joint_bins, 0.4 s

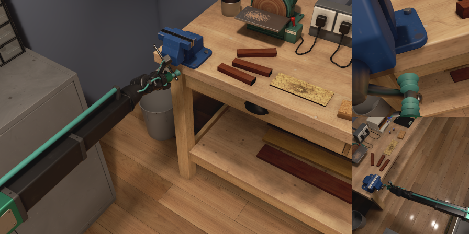R joints -6 83 209 211 -37 -17 -141, 1119 76 884, 94 -8 -34, -9 -100 0, 40. Torso joints 553. Camera 255 -642 1800, 53 46 -71, 60 -80 -7

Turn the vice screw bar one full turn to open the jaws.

115 126 131 131 97 121 162 255 128
